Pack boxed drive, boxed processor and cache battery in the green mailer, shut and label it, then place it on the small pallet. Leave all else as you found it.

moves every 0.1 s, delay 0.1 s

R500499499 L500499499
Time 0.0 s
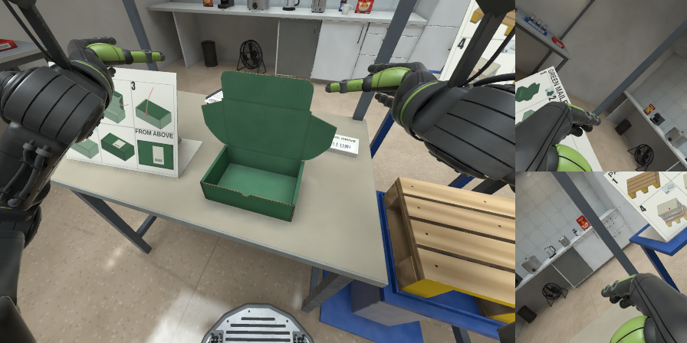C547 R545535339444527578581499559096t515488623i521606624m504606625r487607622l472604602e617559287 L441528355538511592592506461096t515512623i521394624m504394625r487393622l472396602e392575288 E501547

R500497499 L500496499
R500490499e500491500 L500490499e500491500
R500482498e500483499 L500483498e499483499
R500476498e500478500 L500476498e500478500
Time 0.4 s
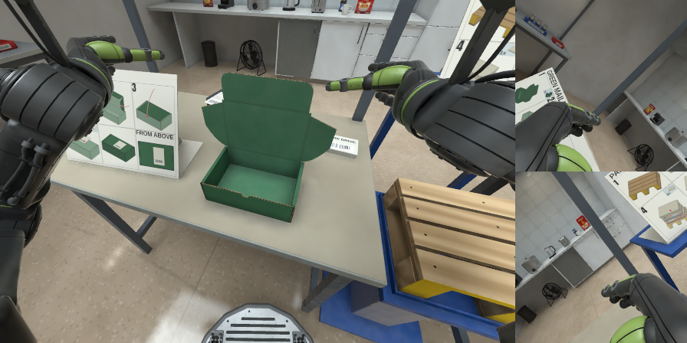C547 R545534339444527578581499559096t515488623i521606624m504606625r487607622l472604602e617559287 L441527355538511592592506461096t515512623i521394624m504394625r487393622l472396602e392575288 E501547

R500473499e499476501 L500473499e502476503
R500475499e499478501 L500475499e501478502
R500478499e500480500 L500478498e500480500
R500479498e500480500 L500478498e500479500
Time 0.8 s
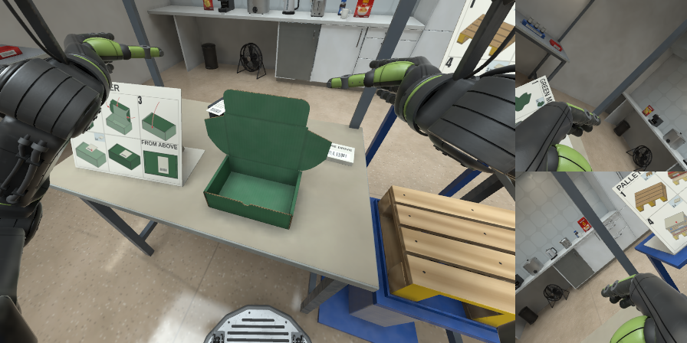C547 R545533339444527578581499559096t515488623i521606624m504606625r487607622l472604602e617558288 L441526355538512592592506461096t515512623i521394624m504394625r487393622l472396602e393574288 E501547

R500479498e500480500 L500479499e500480500
R500481499e500481499 L500481499e500481499
R500485499e502483497 L500485499e498483496
R500492499 L500492499
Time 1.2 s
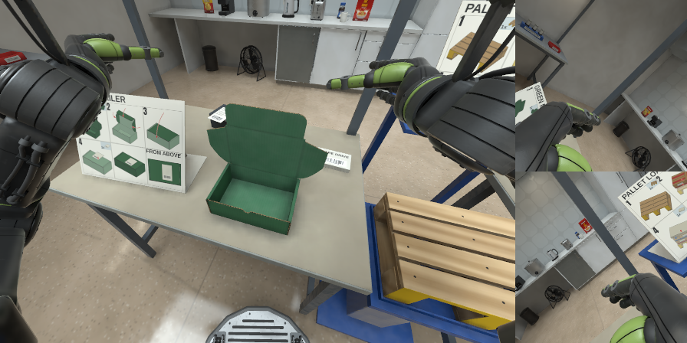C547 R545534339444527578581499559096t515488623i521606624m504606625r487607622l472604602e617559287 L441527355538512592592506461096t515512623i521394624m504394625r487393622l472396602e392575288 E501547

hold
hold
hold
hold
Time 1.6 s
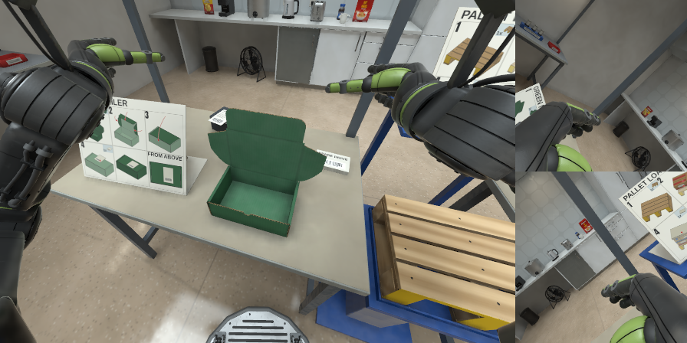C547 R545535339444527578581499559096t515488623i521606624m504606625r487607622l472604602e617559287 L441528355538512592592506461096t515512623i521394624m504394625r487393622l472396602e392575287 E501547

R512516505497497495500 L504513500496507507500
R523534512493493490500 L509527502491513514500
R528540514491492488500 L510531499489516517500
R528540514491492487500 L508531497488516517500e479494475
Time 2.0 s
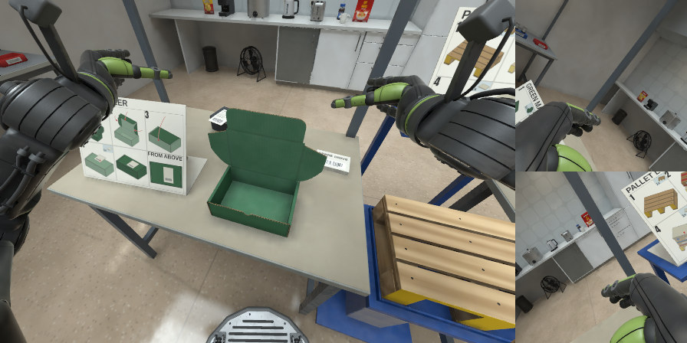C547 R554549344442543569575494566096t515488623i521606624m504606625r487607622l472604602e626563273 L445540355550532580580517443096t515512623i521394624m504394625r487393622l472396602e386576281 E501547

R527540514491492487500 L505531493489516517500e480491474
R526540514491492488500 L503530490489516517500e481490474
R525540515491492488500 L502529487489516517500
R526541515491492488500 L501529485488516516500
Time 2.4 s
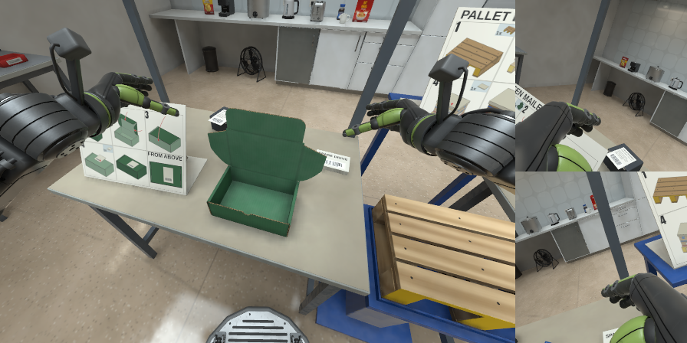C547 R563566350443560556565491575096t515488623i521606624m504606625r487607622l472604602e632562259 L447553351555555562562523425096t515512623i521394624m504394625r487393622l472396602e378572270 E501547

R526541514491492488500 L501529484488515516500
R526540514491492487500 L501529483489515517500
R525540515491492487500 L501529482489516517500
R524540515491492488500 L501529481489516517500
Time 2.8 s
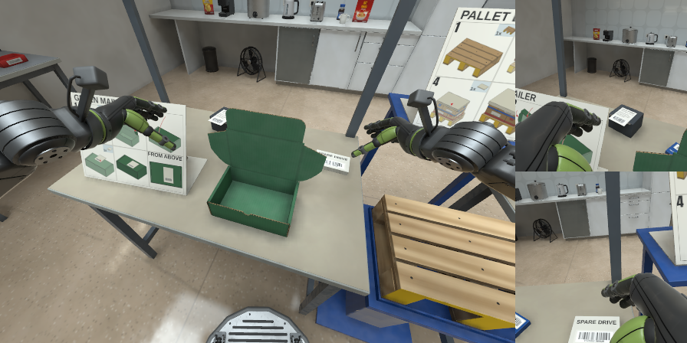C547 R575584356450577540553491584096t515488623i521606624m504606625r487607622l472604602e633563257 L447567343550578537536520409096t515512623i521394624m504394625r487393622l472396602e374568263 E501547

R524540514491493488500 L501529482489516517500
R524540514491493487500e496505511 L501527483489515516500
R524540515491492487500 L501516489493509510500
R523537514492492488500 L500504496498503503500
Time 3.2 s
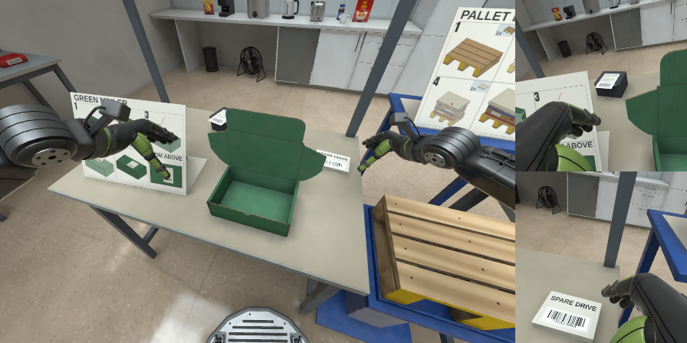C547 R586603363462589523541494591096t515488623i521606624m504606625r487607622l472604602e631566262 L447579336538591516514511402096t515512623i521394624m504394625r487393622l472396602e374567262 E501547

R514523507
R504506501499499497500
hold
L500499498
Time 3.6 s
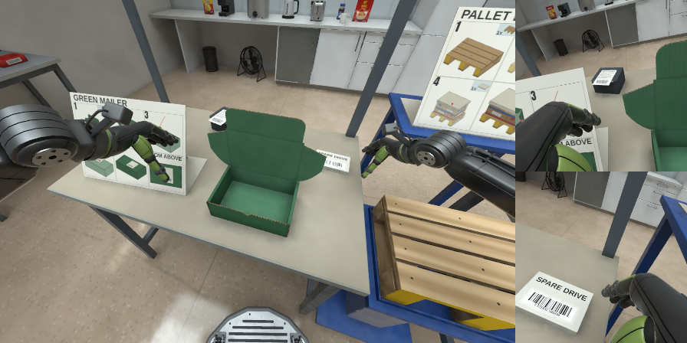C547 R589609365467593518537495593096t515488623i521606624m504606625r487607622l472604602e630568264 L447579336538591516513512402096t515512623i521394624m504394625r487393622l472396602e374567262 E501547

hold
hold
R500498499
hold
hold
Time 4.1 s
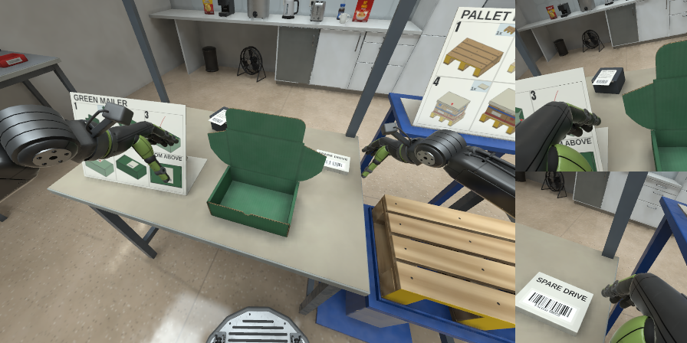C547 R589609365467593518537495593096t515488623i521606624m504606625r487607622l472604602e630568264 L447579336538591516513512402096t515512623i521394624m504394625r487393622l472396602e374567262 E501547

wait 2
Rr500499500
Ri501500500m501500500r500480501l501492504
Ri502500500r501448487l503463506
Ri502500500m502500500r502438457l507439486
Rr502461448l506448460
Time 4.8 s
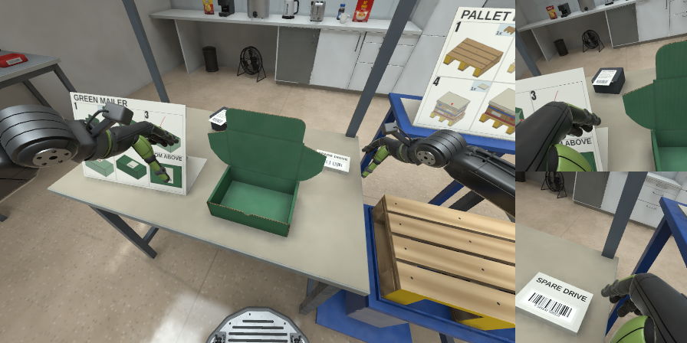C547 R589609365467593518537495593096t515488623i523605624m505606625r488565615l474577609e630568264 L447579336538591516513512402096t515512623i521394624m504394625r487393622l472396602e374567262 E501547

Rr501488463l504476457
Rr501499488l500497472
Rr500500498l500500492
R498500502r500500498l501500498
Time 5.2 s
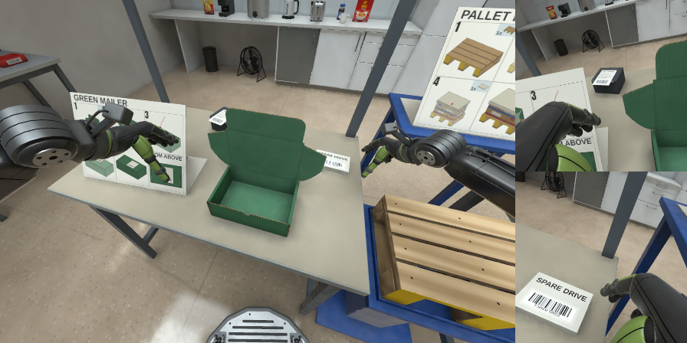C547 R590609365467593518537495593096t515488623i523606624m506606625r490540569l478539562e630568264 L447579336538591516513512402096t515512623i521394624m504394625r487393622l472396602e374567262 E501547

R492507514l501500498
R486515528r500500498l500501497
R483519535500501500500r500500498l500500499
R483520535l500500499
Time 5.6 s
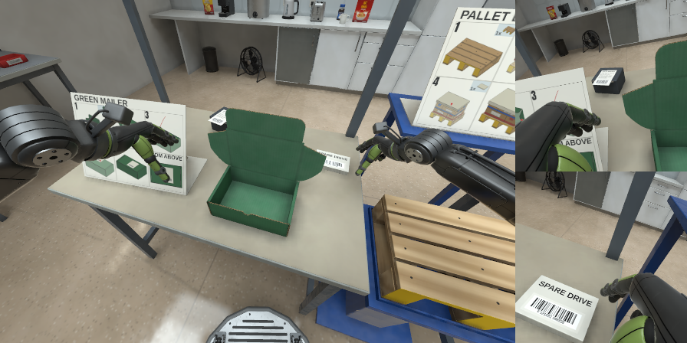C547 R585614374467593518537496593096t515488623i523606624m506606625r490540567l479539560e623573274 L447579336538591516513512402096t515512623i521394624m504394625r487393622l472396602e374567262 E501547

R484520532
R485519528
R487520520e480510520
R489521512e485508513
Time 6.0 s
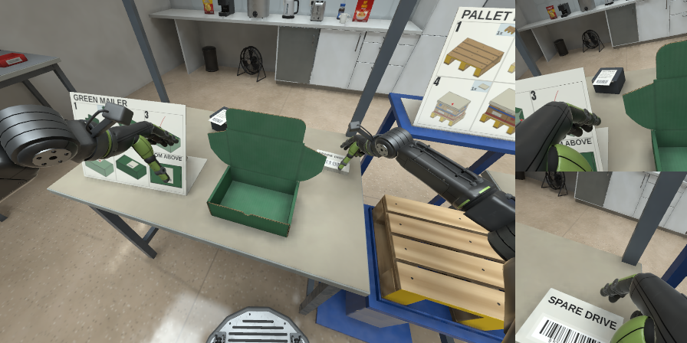C547 R578623387466593518538496593096t515488623i523606624m506606625r490540566l479539559e613579285 L447579335538591516513512402096t515512623i521394624m504394625r487393622l472396602e374567262 E501547

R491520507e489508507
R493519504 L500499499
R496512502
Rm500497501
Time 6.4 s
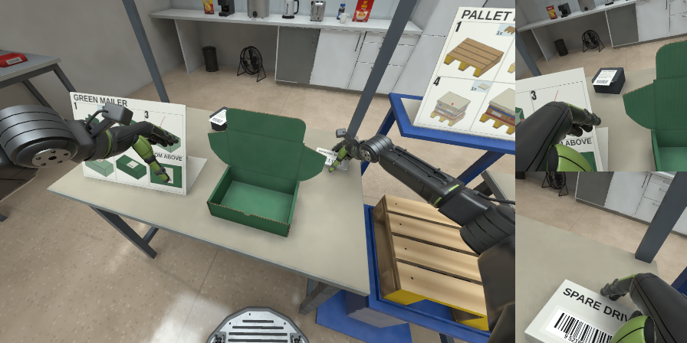C547 R575631391467592519538495592096t515488623i524608623m506609625r490540566l479539559e610582287 L447579335538591516513512402096t515512623i521394624m504394625r487393622l472396602e374567262 E501547

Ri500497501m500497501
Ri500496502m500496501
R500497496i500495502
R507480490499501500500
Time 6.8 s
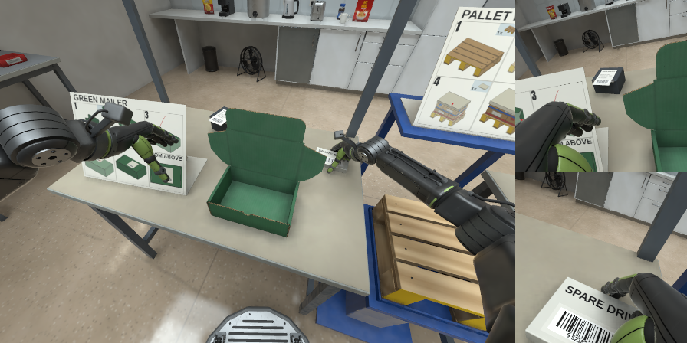C547 R575632391467592519538495592096t515488623i524609623m506608625r490540566l479539559e610582287 L447579335538591516513512402096t515512623i521394624m504394625r487393622l472396602e374567262 E501547

R513461482i500495502m500496500
R515456469500502500500i500498501
R513462459500503501500i500501500m500501500
R512467455500504501500i500502499
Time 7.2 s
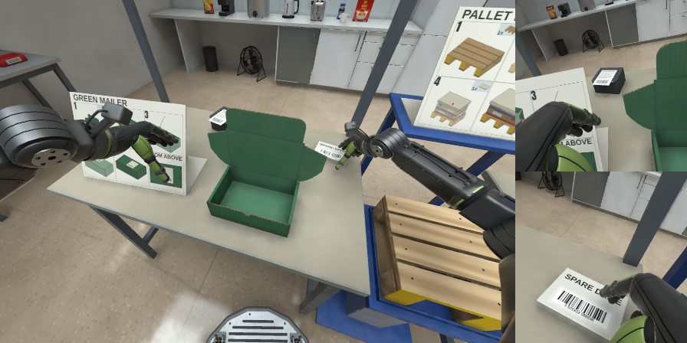C547 R580617381468593520541495591096t515488623i524603625m506604625r490540566l479539559e621575277 L447579335538591516513512402096t515512623i521394624m504394625r487393622l472396602e374567262 E501547

R511471457500504500500i500502499
R506482473e514486480
hold
R499499499499500501500
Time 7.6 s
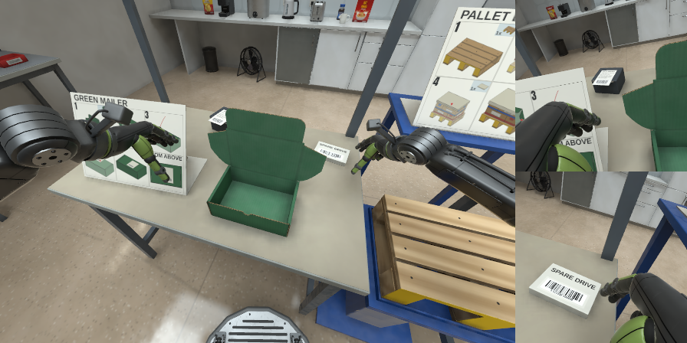C547 R584608367469592522545494589096t515488623i524605624m506606626r490540566l479539559e627570269 L447579336538591516513512402096t515512623i521394624m504394625r487393622l472396602e374567262 E501547

hold
R500500502
R499506518500501500500
R498514537
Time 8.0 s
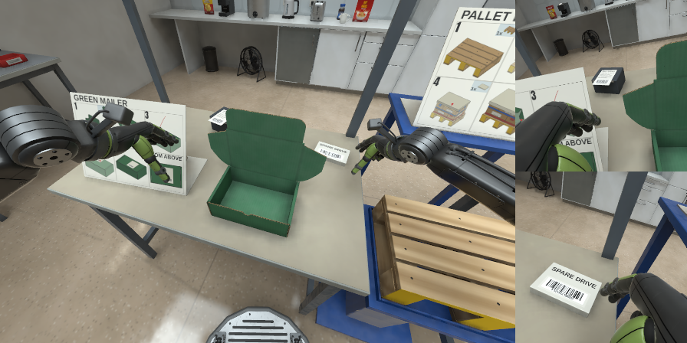C547 R584609369468592521545495589096t515488623i524605624m506606626r490540566l479539559e625571271 L447579336538591516513512402096t515512623i521394624m504394625r487393622l472396602e374567262 E501547

R496519546500502499500
R496520546
R497519545501502499500e468508536
R497519542
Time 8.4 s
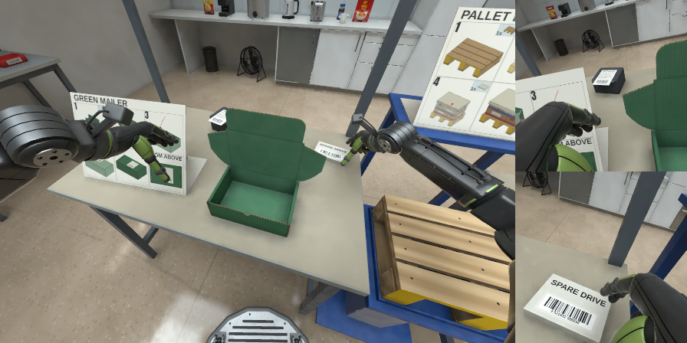C547 R582618389469593521547496588096t515488623i524606624m506606626r490540566l479539559e613577287 L447579336538591516513511402096t515512623i521394624m504394625r487393622l472396602e374567262 E501547

R495521532501502499500
R493523522
R493524514
R493523507
